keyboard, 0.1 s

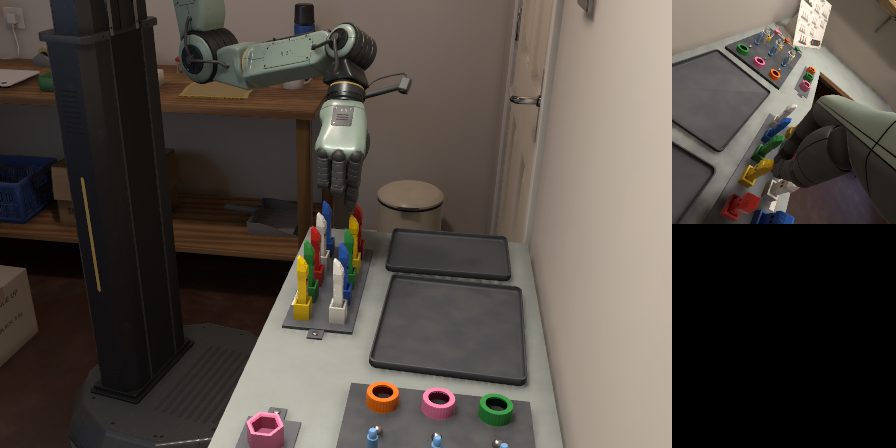R 27 478 1121, 0 100 0, -16 0 -99, 0, tips 17 48 149, 22 62 150, 8 52 87, -13 49 77. Base. Camera 617, 0 42 91, 100 -1 0

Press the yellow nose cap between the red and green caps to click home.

> f5 s1 thumb 0 -2 0 index 0 2 0 ring 0 0 1
